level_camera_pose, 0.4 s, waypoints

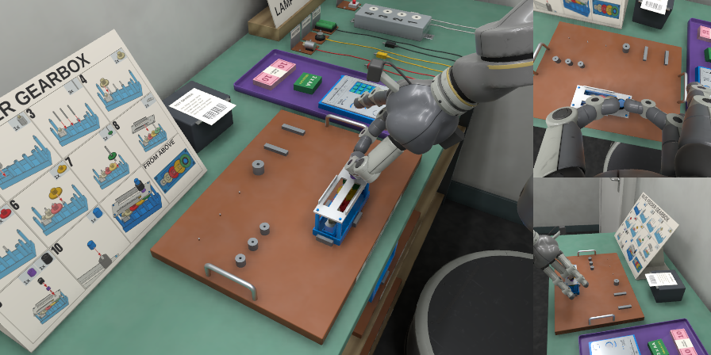R 119 500 555, -56 79 26, 38 -4 92, 5, tips 0 -16 158, 30 110 168, 0 13 160, -30 112 168. Camera 624, -3 70 71, 100 5 0
R530625389444579526538496592005t500500500i500500500m500500500r500500500

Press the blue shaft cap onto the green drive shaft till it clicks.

R530626389444579526538496592000t500502499m500497499r500504497
